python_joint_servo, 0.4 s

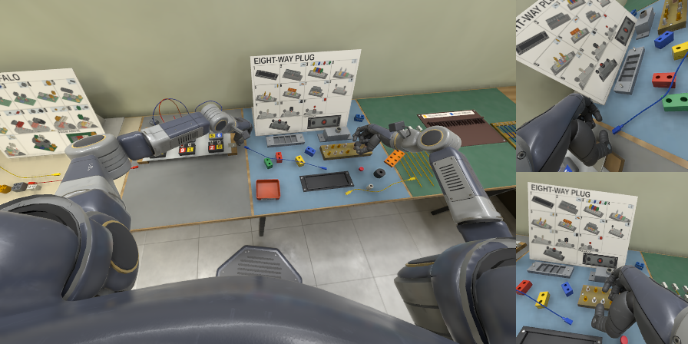R joints 73 58 -80 80 83 -54 4, 549 -310 130, 0 50 -87, 100 0 0, 12, tips 17 28 107, 17 67 108, 7 43 74, -10 40 67, -21 39 59. L joints 35 66 -97 71 59 -40 16, 599 113 51, 0 0 -100, -87 49 0, 8, tips 17 -30 106, 18 -64 108, 6 -44 74, -10 -40 66, -21 -39 59. Torso joints 583. Base. Camera 100 5 665, 49 5 -87, 9 -100 0
right.servo_j([1.274, 1.006, -1.392, 1.388, 1.454, -0.947, 0.077])
right.gripper.move(0.012)
right.move_thumb(0.017, 0.028, 0.107)
right.move_index(0.017, 0.067, 0.108)
right.move_middle(0.007, 0.043, 0.074)
right.move_ring(-0.010, 0.040, 0.067)
right.move_little(-0.021, 0.039, 0.059)
left.servo_j([0.617, 1.157, -1.694, 1.247, 1.038, -0.701, 0.281])
left.gripper.move(0.008)
left.move_thumb(0.017, -0.030, 0.106)
left.move_index(0.018, -0.064, 0.108)
left.move_middle(0.006, -0.044, 0.074)
left.move_ring(-0.010, -0.040, 0.066)
left.move_little(-0.021, -0.039, 0.059)
torso.move(0.583)
base.move(0.000, 0.000, 0.000)

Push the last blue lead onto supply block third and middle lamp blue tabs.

right.gripper.move(0.013)
right.move_thumb(0.017, 0.027, 0.107)
right.move_index(0.017, 0.066, 0.108)
right.move_ring(-0.011, 0.040, 0.066)
left.servo_j([0.578, 1.094, -1.719, 1.209, 0.953, -0.655, 0.339])
left.gripper.move(0.009)
left.move_index(0.018, -0.063, 0.108)
left.move_little(-0.021, -0.039, 0.060)
